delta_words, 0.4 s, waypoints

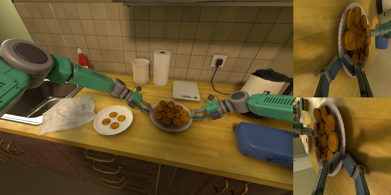R 237 470 433, -77 61 16, 60 79 -14, 4. L 19 469 476, 78 60 -16, 59 -80 -14, 4. Base. Camera 489, 0 62 79, 100 0 0

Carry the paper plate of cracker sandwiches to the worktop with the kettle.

R up 2 near 1 tipaway 1 close 4 L left 1 near 1 tipnear 1 close 4 B500500500
